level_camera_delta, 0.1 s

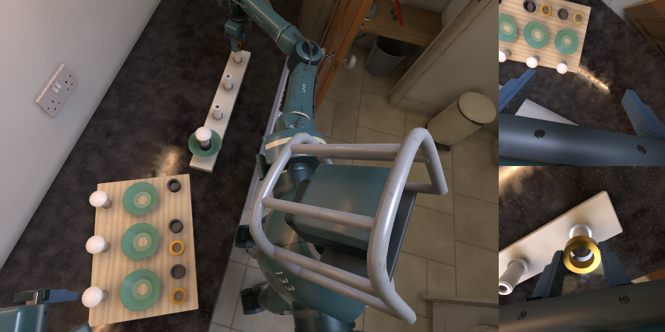R 11 788 833, 2 100 2, 50 -3 87, 43. L -212 428 -79, 0 100 0, 13 0 -99, 110. Base. Camera 903, 6 92 39, 100 -7 0

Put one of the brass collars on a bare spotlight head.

R499506500500500500494 L500500500 B500500500
